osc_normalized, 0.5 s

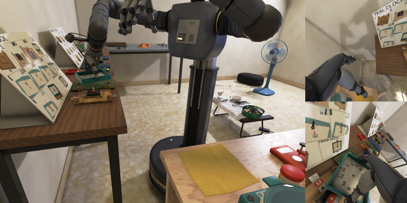R 554 -214 945, 0 0 -100, -22 -97 1, 96, tips 14 -24 117, 21 116 118, 4 116 119, -12 116 116, -28 109 99. L 591 156 1152, 0 0 -100, -100 0 0, 96, tips 15 12 123, 21 -106 124, 4 -106 125, -13 -107 122, -28 -104 102. Base. Camera 946 544 1166, -67 -63 -40, -69 72 2

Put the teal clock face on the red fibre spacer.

[0.212, 0.384, -0.043, -0.002, 0.002, -0.450, -1.00, 0.007, -0.004, -0.001, 0.002, -0.007, 0.005, 0.000, 0.000, 0.000, 0.000, 0.000, 0.000, 0.000, 0.000, 0.000, 0.000, 0.000, 0.000, 0.000, 0.000, 0.000, -1.00, 0.000, 0.000, 0.000, 0.000, 0.000, 0.000, 0.000, 0.000, 0.000, 0.000, 0.000, 0.000, 0.000, 0.000, 0.000, 0.000, 0.000, 0.000]
